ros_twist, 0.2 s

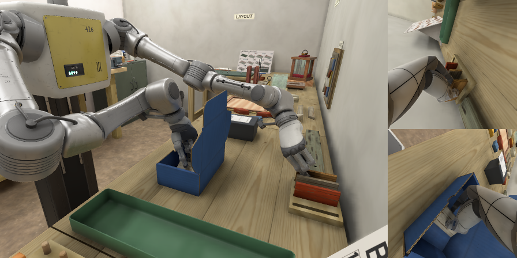R 538 -14 38, 38 -37 -85, 0 92 -40, 13, tips 15 31 134, 17 71 135, 7 48 71, -11 45 64. L 879 63 52, 61 0 -79, 0 100 0, 2, tips 16 -37 134, 17 -62 136, 7 -47 80, -11 -43 71. Base. Camera 820 -574 407, -39 84 -37, 91 42 0

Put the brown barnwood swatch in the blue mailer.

right_twist: {linear: {x: 0.001, y: 0.034, z: -0.027}, angular: {x: -0.03, y: 0.12, z: -0.03}}
right_gripper: {position: 0.018}
right_thumb: {thumb_x: 0.000, thumb_y: 0.000, thumb_z: 0.000}
right_index: {index_x: 0.000, index_y: 0.000, index_z: 0.000}
right_middle: {middle_x: 0.000, middle_y: -0.013, middle_z: -0.001}
right_ring: {ring_x: 0.000, ring_y: -0.004, ring_z: 0.024}
left_twist: {linear: {x: -0.001, y: 0.001, z: 0.017}, angular: {x: 0.00, y: 0.00, z: 0.00}}
left_gripper: {position: 0.000}
left_thumb: {thumb_x: -0.003, thumb_y: -0.014, thumb_z: 0.000}
left_index: {index_x: -0.001, index_y: 0.015, index_z: 0.001}
left_middle: {middle_x: 0.000, middle_y: 0.000, middle_z: 0.000}
left_ring: {ring_x: 0.000, ring_y: 0.000, ring_z: 0.000}
cmd_vel: {linear: {x: 0.000, y: 0.000}, angular: {z: 0.00}}
